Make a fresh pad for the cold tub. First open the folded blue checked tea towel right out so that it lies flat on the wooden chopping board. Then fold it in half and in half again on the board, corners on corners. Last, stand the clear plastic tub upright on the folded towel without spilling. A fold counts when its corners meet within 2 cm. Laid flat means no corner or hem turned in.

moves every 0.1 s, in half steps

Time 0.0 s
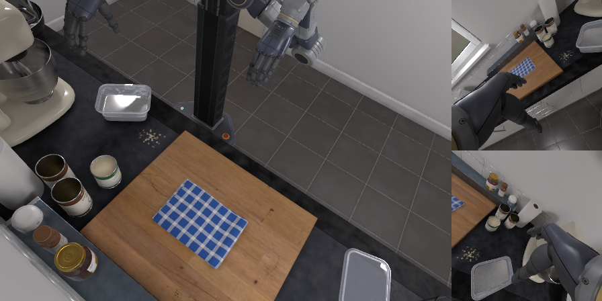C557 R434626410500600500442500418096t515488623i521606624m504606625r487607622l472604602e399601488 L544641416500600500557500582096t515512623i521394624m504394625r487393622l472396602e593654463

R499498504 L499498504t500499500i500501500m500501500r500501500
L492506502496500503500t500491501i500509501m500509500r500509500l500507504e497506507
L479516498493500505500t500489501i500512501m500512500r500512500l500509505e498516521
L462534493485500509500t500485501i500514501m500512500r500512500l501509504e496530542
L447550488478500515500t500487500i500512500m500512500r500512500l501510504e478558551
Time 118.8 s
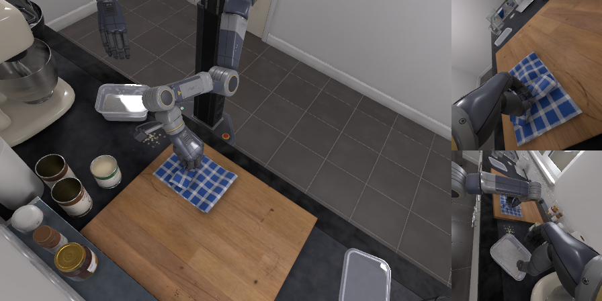C557 R439656440503599491534490406046t515517624i521578625m504577625r488578622l472580609e373630521 L493700364500600500420500560001t516459623i521444625m504443625r487447622l472446610e520677437

L497498505t499517501i500487500m500488500r501486500l500487500
L495498507t499518501i500487500m500489500r501491499l501490500
L493498507t500510500i500493500m500495500r500495499l501493499
L495498507t500503500
L495496507
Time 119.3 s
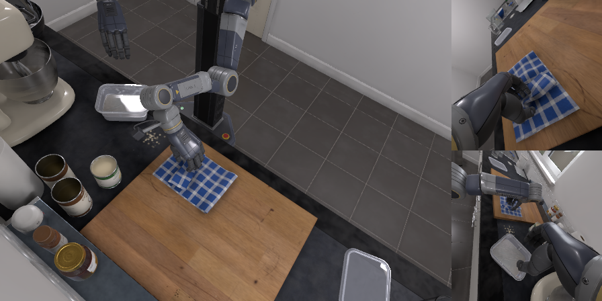C557 R439656440503599491534490406046t515517624i521578625m504577625r488578622l472580609e373630521 L492700365500600500420500560031t515476624i521430625m504430625r488432621l472430609e519677437

L491492508r500499500
L488484511
L488478511
L486476511
L484468509
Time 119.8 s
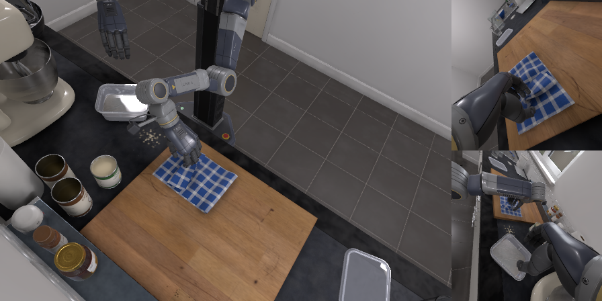C557 R439656440503599491534490406046t515517624i521578625m504577625r488578622l472580609e373630521 L488696367500600500420500560031t515476624i521430625m504430625r487430622l472428609e517676436

L481458508
L483462506
L487472505
L493484505
hold
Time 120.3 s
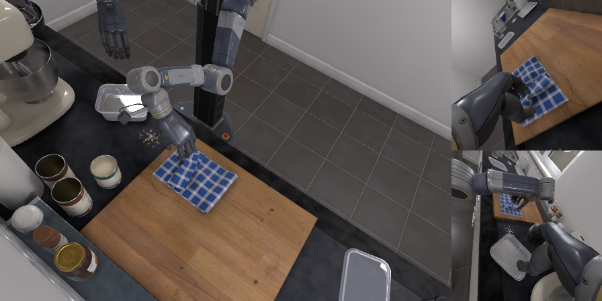C557 R439656440503599491534490406046t515517624i521578625m504577625r488578622l472580609e373630521 L484688368500600500420500560031t515476624i521430625m504430625r487430622l472428609e514672433

L502498502
hold
hold
hold
L515502491500502500500
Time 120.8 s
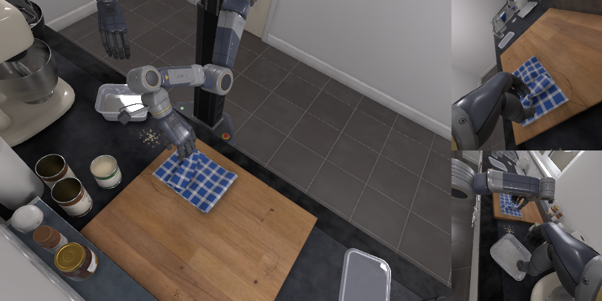C557 R439656440503599491534490406046t515517624i521578625m504577625r488578622l472580609e373630521 L484688368500600500421500561031t515476624i521430625m504430625r487430622l472428609e514672433

L531506480502504502500
L550512465503504504500
L566518454503506505500
L568524452503508505500e539498492
L559530458503508504500
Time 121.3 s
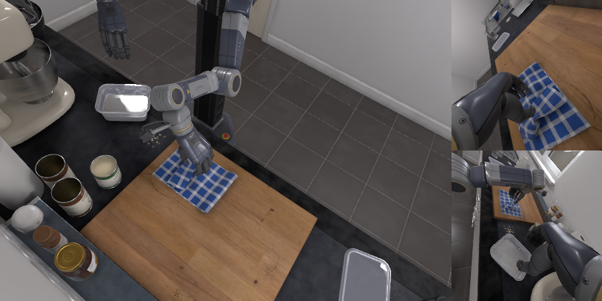C557 R439656440503599491534490406046t515517624i521578625m504577625r488578622l472580609e373630521 L497693358497600503424495564031t515476624i521430625m504430625r487430622l472428609e521672432

L536536476
L513540495
L500532502
L498522502
hold
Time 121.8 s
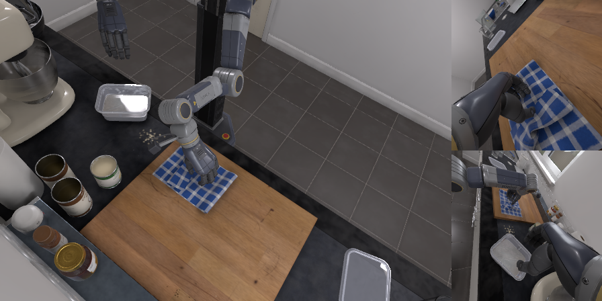C557 R439656440503599491534490406046t515517624i521578625m504577625r488578622l472580609e374630521 L502702355496600504425495566030t515476624i521430625m504430625r487430622l472428609e524674434

hold
hold
L499502504t501505500i500495500m500495500r500495500l500495500
L497502507t501516500i500485500m500484500r500487500l501489500
L495500507t501527499i500473499m500473499r500479500l501482500
L495500507498500498500t501537497i500463497m501465498r500479501l500480497
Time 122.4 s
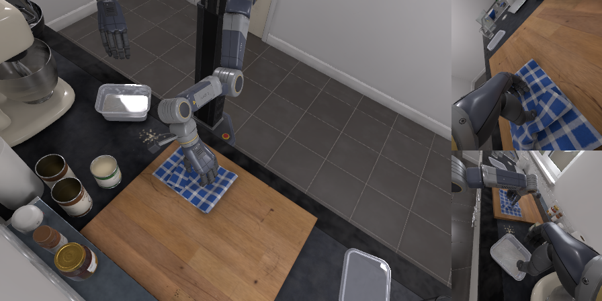C557 R439656440503599491534490406046t515517624i521578625m504577625r488578622l472580609e374630521 L501702355496600503425495566045t515483624i521423625m504423625r487422622l473420609e524675434

L497502507t501538492i500464493m501462495r500477500l500481494
L495502507t501528492i500479495m501468494l499486494
L495500507t501513495i500498500m500478495r500490499l499490495
L495498505t499494503i500507504m500496500r500495499
L495498507500500498500t499488506i500509504m499513505
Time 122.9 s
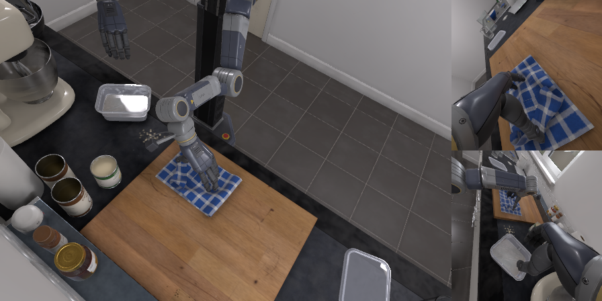C557 R439656439503600491534490406046t515517624i521578625m504577625r488578622l472580609e374630521 L500702356497600502425496566096t517524618i521389622m505375619r487395622l472396602e523676435

L495498507t499488505m499517506
L495498507i500503501m499514504
L495498507i500501501m500508502
L495500507m500507501
L497500507m500506501
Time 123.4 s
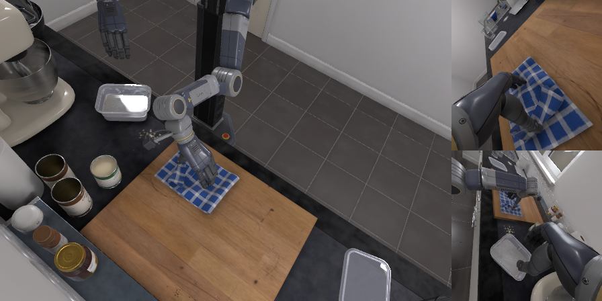C557 R439656440503599491534490406046t515517624i521578625m504577625r488578622l472580609e374630521 L499702358498600502425497566096t516512623i521396625m504391625r487393621l472396602e523676436

L497500507498500500500m500506501
L495500507i500499500
L495500507
L495500507
L495500505
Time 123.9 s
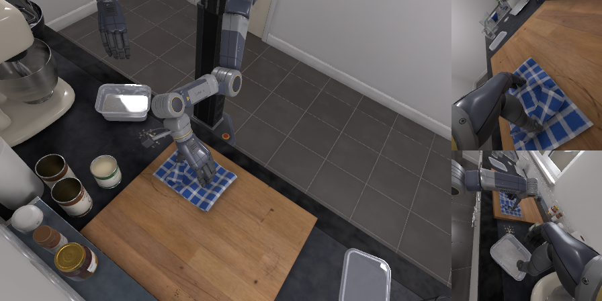C557 R439656440503599491534490406046t515517624i521578625m504577625r488578622l472580609e374630521 L498702359498600501425498566096t516512623i521394624m504394625r487393621l472396602e522676436

L495500505
L495500507500500500500
L495500507
L495500507m501502501
L495500507
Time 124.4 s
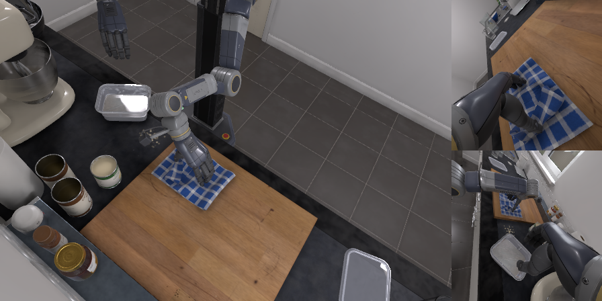C557 R439656440503599491534490406046t515517624i521578625m504577625r488578622l472580609e374630521 L496702360499600501425499566096t516512623i521394624m504394625r487393621l472396602e522677437

L497500507
L497500505
L497500505m500503501
L497500505
hold
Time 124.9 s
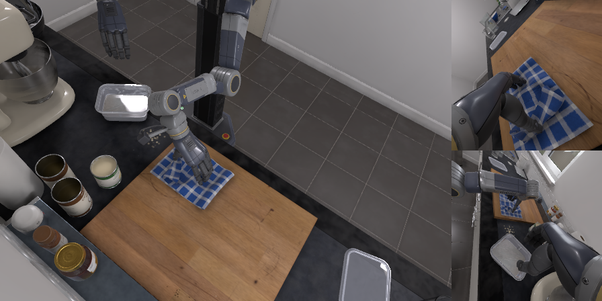C557 R439656440503599491534490406046t515517624i521578625m504577625r488578622l472580609e374630521 L495702361499600501425499566096t516512623i521394624m505393626r487393621l472396602e521677437

hold
Lm499503500
hold
hold
hold
hold
hold
hold
hold
Lm500502501
hold
hold
hold
hold
hold
hold
Lm500502500
hold
hold
hold
hold
hold
L500500502500500500500m500501500
hold
hold
hold
hold
Lm500501501
hold
hold
hold
Lm499501500
hold
hold
hold
hold
hold
hold
Lm500501500
hold
hold
hold
Lm500501501
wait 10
Lm501500500
hold
hold
hold
Lm500501499
hold
hold
hold
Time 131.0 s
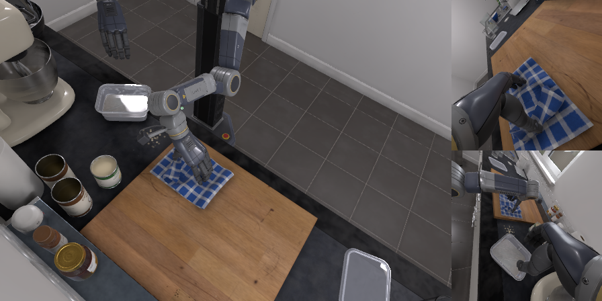C557 R439656440503599491534490406046t515517624i521578625m504577625r488578622l472580609e374630521 L495702361499600501425499566096t516512623i521394624m504394624r487393621l472396602e521677437

Lm499500501
hold
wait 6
L499482504500502498500
L497464507498504498500
L495456505496504499500
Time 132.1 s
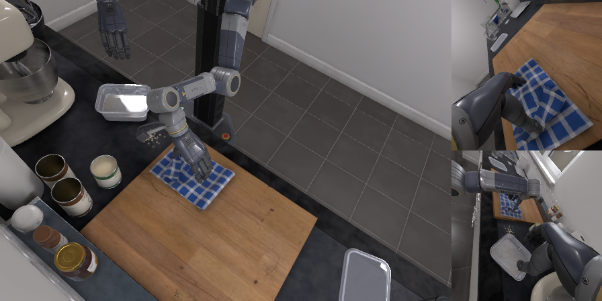C557 R439656440503600491534490406046t515517624i521578625m504577625r488578622l472580609e374630521 L495698361500600500426500567096t516512623i521394624m504394625r487393621l472396602e521676436

L495460507497504496500
L497474505
hold
hold
hold
hold
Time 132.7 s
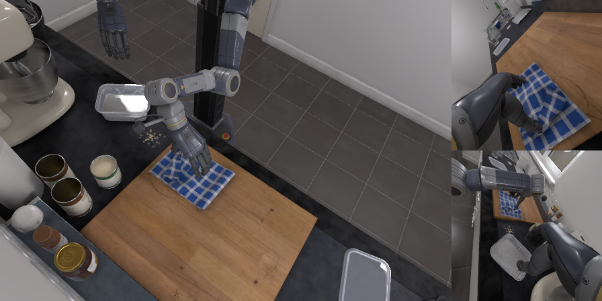C557 R439656440503599491534490406046t515517624i521578625m504577625r488578622l472580609e374630521 L494693362501600499427502568096t516512623i521394624m503394625r487393621l472396602e521675435

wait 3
Lt499486502i500508501m501508500r500509500l500506503
L502498500t499482502i500512501m501512500r500513500l501509504
Li500513501m500512500r500512500
L504498499t500488500i500511500m500512500r500512500l500504502
L504498499t500489500i500512500m500512500r500513500l500509503
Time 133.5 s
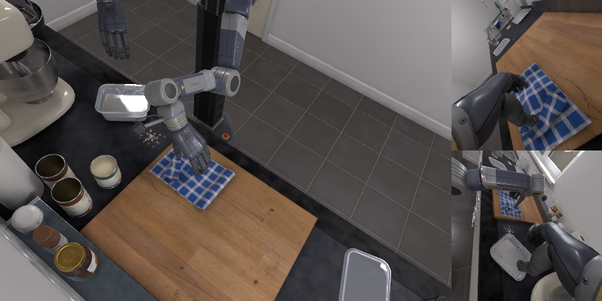C557 R439656440503599491534490406046t515517624i521578625m504577625r488578622l472580609e374630521 L494693361501600499427502568068t515493625i521411626m504409625r487410621l472404606e521675435

L504498497t500488500i500511500m500512500r500512500l500516503
Lt500488500i500511500m500512500r500512500l500518502
L504498499500500502500t500490500i500512500m500512500r500512500l500514501
Lt500491500i500512500m500512500r500512500l500512500
L504498499t500491500i500513500m500512500r500512500l500512500
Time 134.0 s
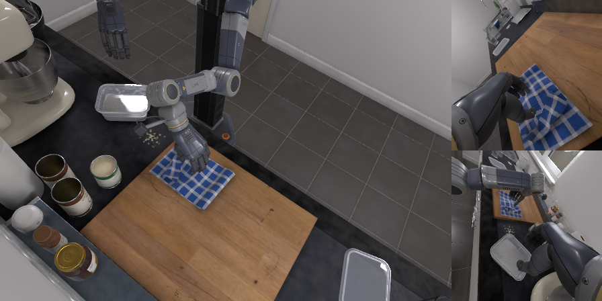C557 R439656440503599491534490406046t515517624i521578625m504577625r488578622l472580609e374630521 L495693360501600499427501568034t515477625i521429626m504428626r487429621l472428609e521675435

Lt500490500i500506500m500511500r500510500l500506500
L502498500t500496500i500506500m500506500r500505500l500505500
L502498500t500498500i500502500m500502500r500503500
L504498499t501495498i500506499m500501499
L504498499t500499500i500502500m500501500
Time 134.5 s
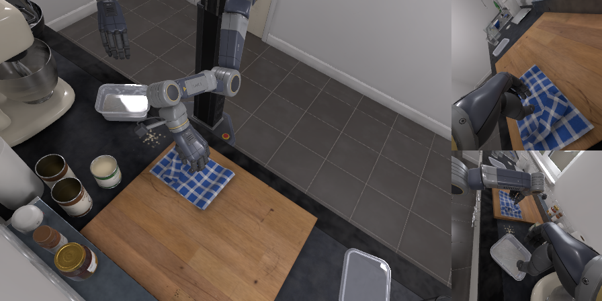C557 R439656440503599491534490406046t515517624i521578625m504577625r488578622l472580609e374630521 L496693359501600499427501568017t515469624i521438625m504436625r487437622l472435609e521674434

L502498500t501493498i500504499m500502499
L502498500t501490497i500505498m500503499
L502498500t500501500i500499500m500501500
L504500499
L504500499t499507502
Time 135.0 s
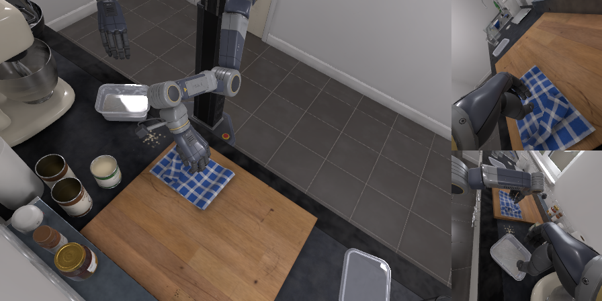C557 R439656440503599491534490406046t515517624i521578625m504577625r488578622l472580609e374630521 L496693359501600499427501568013t515466623i521439625m504438625r487437622l472435609e521674434

L502498500
L502496500500500502500
L502498500
L502498500
L502498500
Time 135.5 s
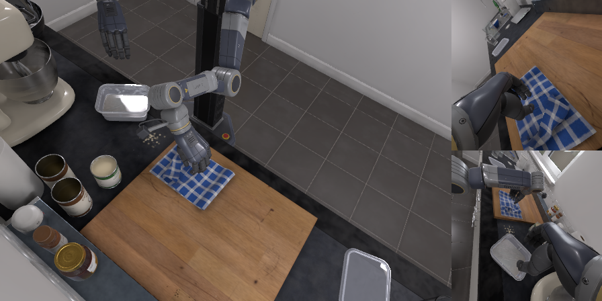C557 R439656440503599491534490406046t515517624i521578625m504577625r488578622l472580609e374630521 L496693358500600500427500568016t515469624i521438625m504438625r487437622l472435609e521674434

L502498500
L502498500
L502498500
hold
hold
hold
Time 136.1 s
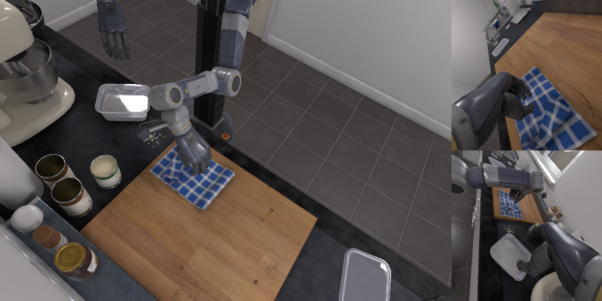C557 R439656440503599491534490406046t515517624i521578625m504577625r488578622l472580609e374630521 L497693357500600500427500568016t515469624i521438625m504438625r487437622l472435609e521673433

L504512509502496502500
L509528516502492502500e507508507
L510536518502492502500
L509534516502492502500
L506528511500494502500
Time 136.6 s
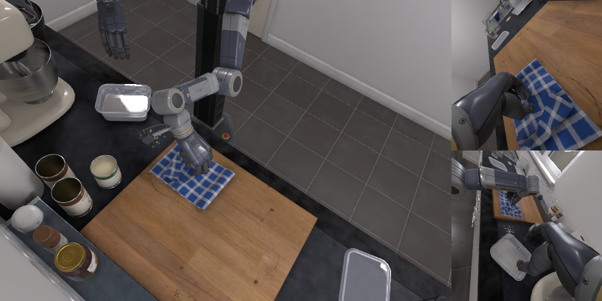C557 R439656440503599491534490406046t515517624i521578625m504577625r488578622l472580609e374630521 L498700360498600502423498564016t515469624i521438625m504438625r487437622l472435609e523676436

L503520505
L500510502
hold
hold
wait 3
L499504504t501510500i501490500m500490500r500492500l500492500
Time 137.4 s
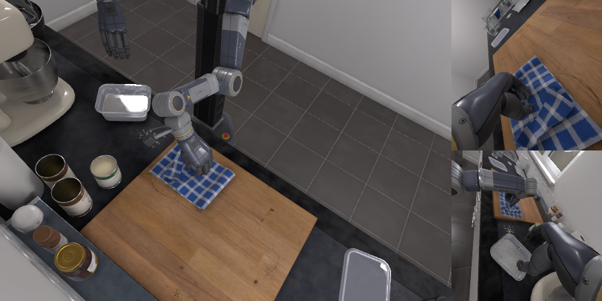C557 R439656440503599491534490406046t515517624i521578625m504577625r488578622l472580609e374630521 L499702361498600501423498563016t514469624i521438625m504438625r487437622l472435609e523677437

L497504507t501521500i501479500m500480500r500485500l501485500
L495504507t501525500i501476499m500477500r500487500l500485500
L495504507t501524499i500478499m500479499r500489500l501490500
L497504507500500498500t501517499i500486499m500486499l500495500
L497504507
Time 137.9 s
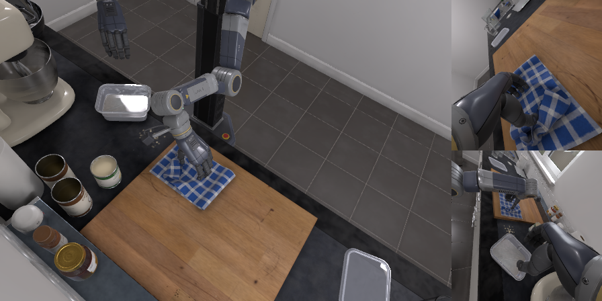C557 R439656440503599491534490406046t515517624i521578625m504577625r488578622l472580609e374630521 L497702362498600501422498563066t516494623i521412624m504413624r487420622l473418610e522677438

L497504507t500492501i500503501m500500501r500501500l500501500
L495502507t500478500i499512501m500507501r500501500
L495502507t501469497i499518500m500511500
L495504507
L495504507t501482497i500512499m500509500r500504500l500504500
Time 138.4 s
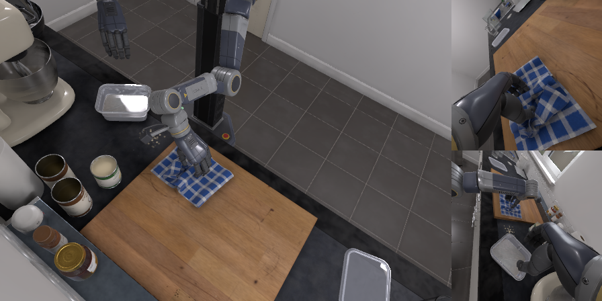C557 R439656440503599491534490406046t515517624i521578625m504577625r488578622l472580609e374630521 L496702363499600501422499563035t516471622i521424625m504420624r487420622l473419610e522678438

L495504507t500494499m500507500r500507500l500507500
L495504507t499501502i500505500r500508500l500508500
L495504507t499504502m500504500r500507500l500507500
Lt499505502r500506500
L499504504t499505501m500503501l500504500
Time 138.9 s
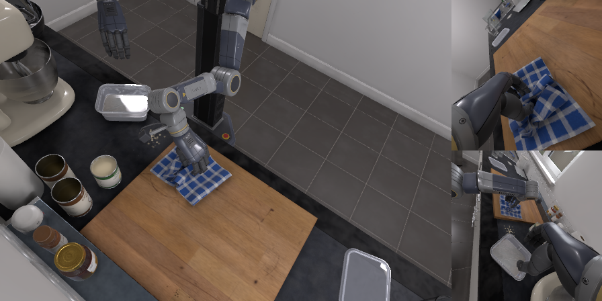C557 R439656440503599491534490406046t515517624i521578625m504577625r488578622l472580609e374630521 L495702364499600500422499563024t516467622i521429625m504427624r487430622l472429610e522678438

Lt499505501r500504500
Lt499505501
Lt500505501
Ll500501500
Lt500504501
hold
Li500499500
L500502502t500503501
L502502502
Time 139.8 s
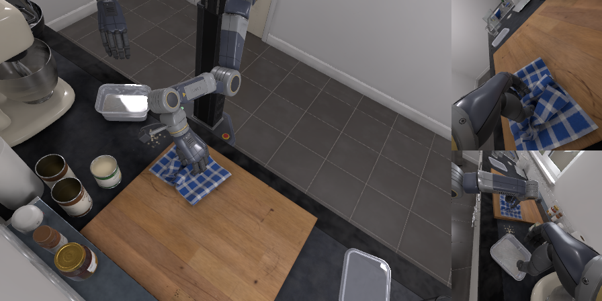C557 R439656440503599491534490406046t515517624i521578625m504577625r488578622l472580609e374630521 L495702363499600501422499563029t515473624i521430625m504428625r487434622l472432610e522678438

L504502501t500503501
L504500501
hold
L502502502
hold
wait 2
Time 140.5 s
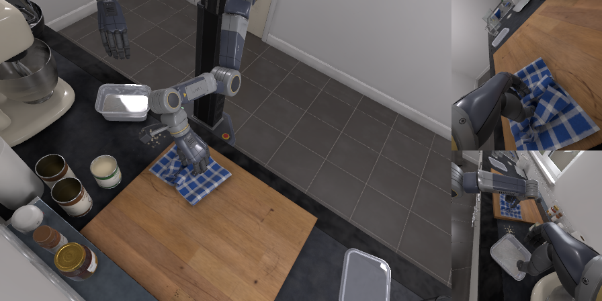C557 R439656440503599491534490406046t515517624i521578625m504577625r488578622l472580609e374630521 L496702363499600501422498563030t515474624i521429625m504429625r487434622l472432610e522678438

L502492502
L504482501
L504470499
L504462499t500505500i500497501m500497500r500492500l500492500
L506458499500502500500t500512500i500490501m500491500r501490500l500486500
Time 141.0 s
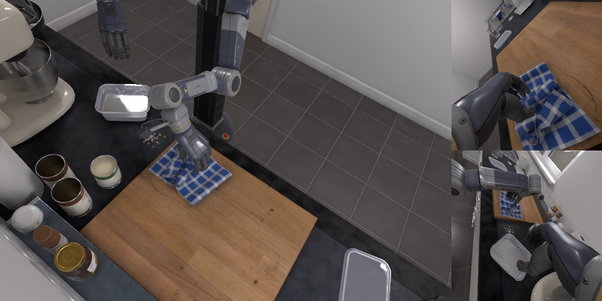C557 R439656440503599491534490406046t515517624i521578625m504577625r488578622l472580609e374630521 L497695363499600501423498563034t515477624i521428625m504428625r487430622l472428610e522676436

L507460496500506500500r501490500
L509470496500518500500r500491500l500492499
L507482496498532500500
L509492496498536500500
L509496496500536500500
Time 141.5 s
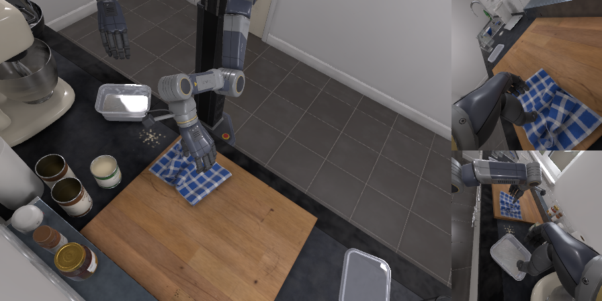C557 R439656440503599491534490406046t515517624i521578625m504577625r488578622l472580609e374630521 L499690361499600501439499580052t515487624i521419626m504420625r487419622l472417609e525676436

L509498496500538500500
L509498496498538500500e530508508
L509498496498536500500
L509498494500536500500
L509496494500538500500
